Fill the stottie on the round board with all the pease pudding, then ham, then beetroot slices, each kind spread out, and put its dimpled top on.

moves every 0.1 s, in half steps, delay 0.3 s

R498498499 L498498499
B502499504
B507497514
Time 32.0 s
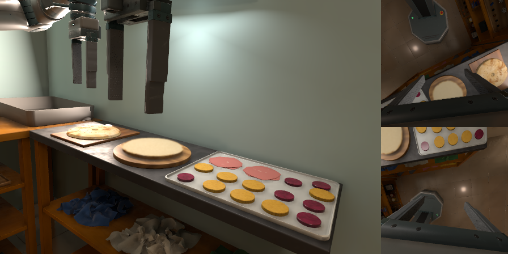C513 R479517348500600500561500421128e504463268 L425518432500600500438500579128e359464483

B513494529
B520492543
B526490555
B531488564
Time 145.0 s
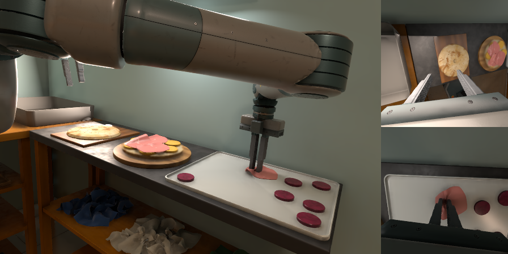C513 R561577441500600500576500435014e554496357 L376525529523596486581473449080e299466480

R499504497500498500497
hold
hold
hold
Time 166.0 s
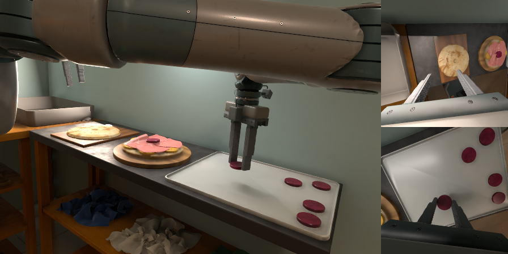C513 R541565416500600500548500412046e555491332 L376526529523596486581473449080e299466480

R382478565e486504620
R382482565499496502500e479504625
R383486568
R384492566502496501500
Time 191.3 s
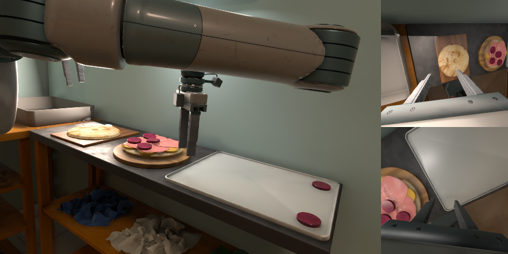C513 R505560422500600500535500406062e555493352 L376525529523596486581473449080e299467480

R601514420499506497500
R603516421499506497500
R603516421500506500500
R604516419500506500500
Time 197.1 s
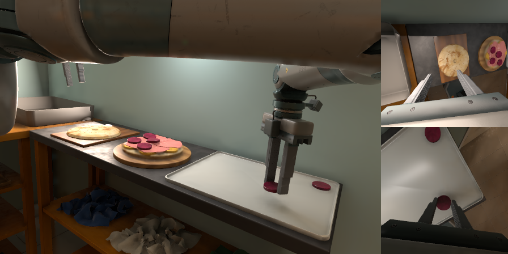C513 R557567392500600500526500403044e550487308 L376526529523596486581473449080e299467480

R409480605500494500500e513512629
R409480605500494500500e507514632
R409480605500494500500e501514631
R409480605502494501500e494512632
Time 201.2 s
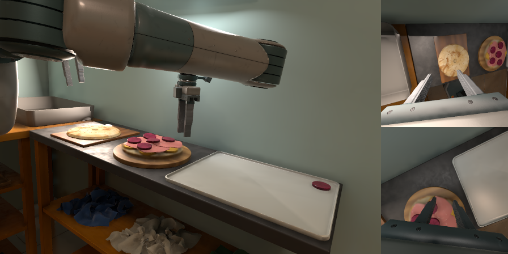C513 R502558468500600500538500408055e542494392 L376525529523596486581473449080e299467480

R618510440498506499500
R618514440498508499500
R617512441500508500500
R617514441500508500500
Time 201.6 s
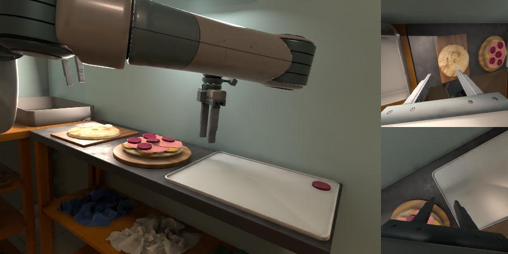C513 R523559458499600500534501406061e549494376 L376525529523596486581473449080e299466480

R616514441501508498500
R616514441501508498500
R616514441501508498500
R617514441
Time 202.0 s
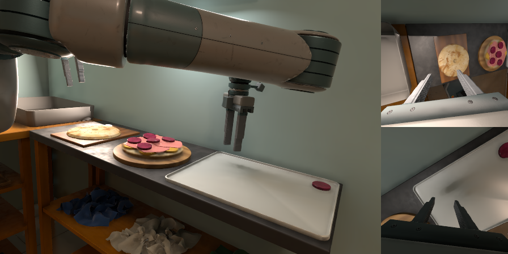C513 R541562449499600500531500405061e553494363 L376526529523596486581473449080e299466480

R617516441501506498500
R615514442501508498500
R616514441499508497500
R615514442498508499500
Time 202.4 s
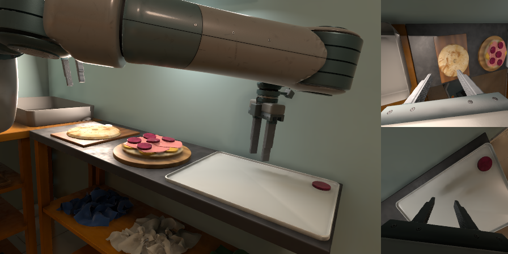C513 R564565438499600500526500403061e554494353 L376525529523596486581473449080e299466480

R616514441498508499500
R612512443501508498500
R595510451
R572508462501504498500
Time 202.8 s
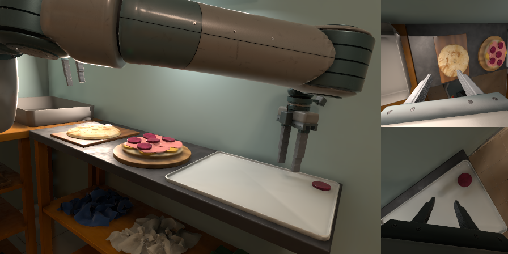C513 R584568428499600500522500402061e555494348 L376525529523596486581473449080e299466480

R542504478499502497500
hold
R504496497
hold
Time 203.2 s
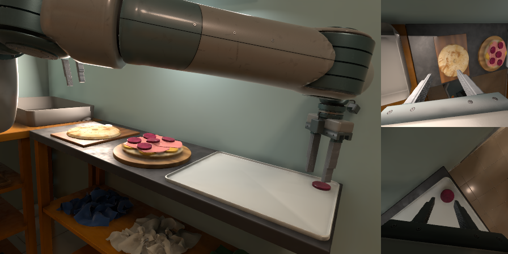C513 R602570419499600500518501402061e555495348 L376525529523596486581473449080e299466480

hold
hold
hold
R496496500
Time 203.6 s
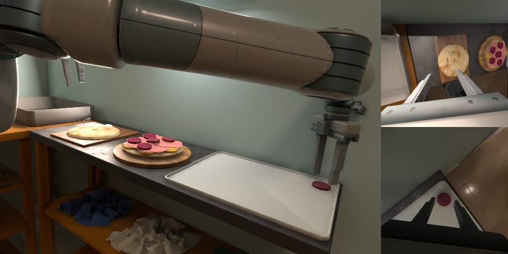C513 R604571418500600500518500402061e555495349 L376526529523596486581473449080e299466480

R495496502
hold
hold
hold
R498512499
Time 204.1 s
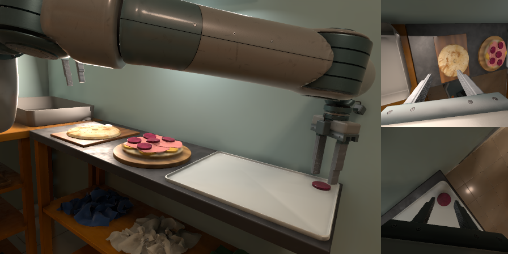C513 R604571418500600500517500402061e555495349 L376525529523596486581473449080e299466480

R498526499
R498536499
R498532499
R498520499
hold
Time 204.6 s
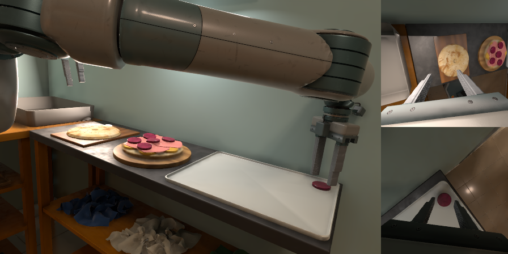C513 R604573419500600500517500402061e554496350 L376525529523596486581473449080e299466480

hold
hold
R496496498500500500484
hold
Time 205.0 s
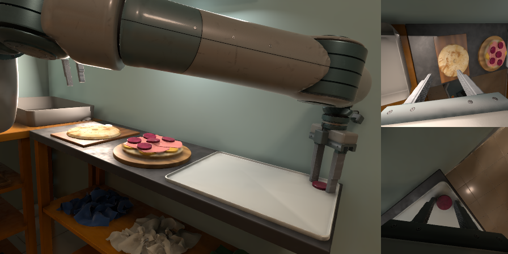C513 R604577419500600500517500402061e554498350 L376525529523596486581473449080e299466480

hold
hold
R498490499
R498476499
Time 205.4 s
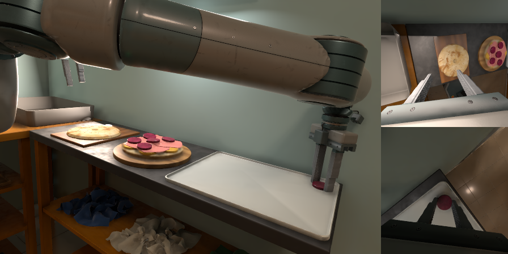C513 R604577419500600500517500402046e554498350 L376525529523596486581473449080e299466480

R498462499
R498456499
R496464498
hold
R498490499
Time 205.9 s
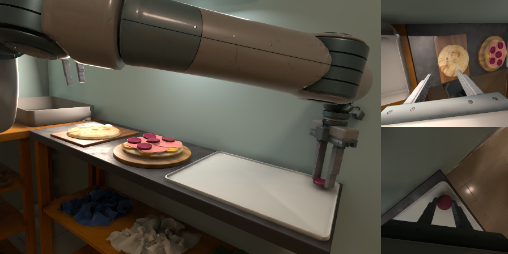C513 R604574419500600500517500402046e554497350 L376525529523596486581473449080e299466480

R498496499
hold
hold
R470492508
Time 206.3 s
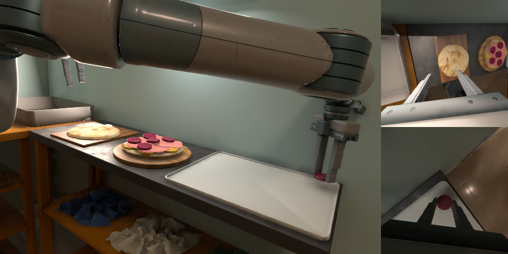C513 R604570419500600500517500402046e555495349 L376525529523596486581473449080e299466480

R441490516500498500500
R405484527500496500500
R384482533500494500500
R370480539500494500500
R367480540500492500500
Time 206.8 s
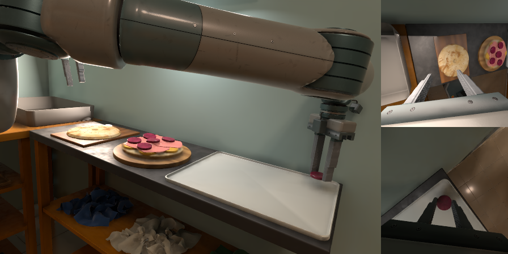C513 R600570420500600500518500402046e555495348 L376525529523596486581473449080e299466480

R367480540
R365480541501494503500
R365480541501494503500e499498530
R365480541501492503500
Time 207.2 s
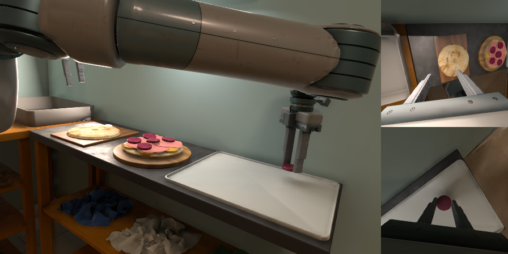C513 R580567426501600500521500402046e555495345 L376525529523596486581473449080e299466480

R365478541
R365480541499492502500
R367480540499494502500
R367480540499492502500
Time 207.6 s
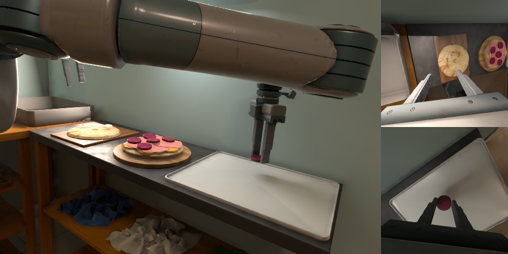C513 R557564433501600500525500403046e555494348 L376526529523596486581473449080e299466480

R367480540
R365482539502494501500e481500584
R365486539502494501500e476500591
R365490539500492500500
